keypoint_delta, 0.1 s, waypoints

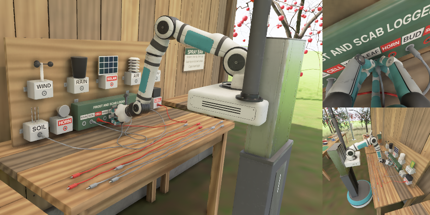R -245 457 1515, -67 42 62, 48 88 -7, 7, tips 0 -8 140, 11 -2 145, 10 10 143, -8 9 143, -9 -2 145. Base. Camera 514, 1 25 97, 100 -6 0

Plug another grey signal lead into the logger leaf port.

R501501500494490501503507500t500516488i463511465m479474473r520474473l535512465 B500500500
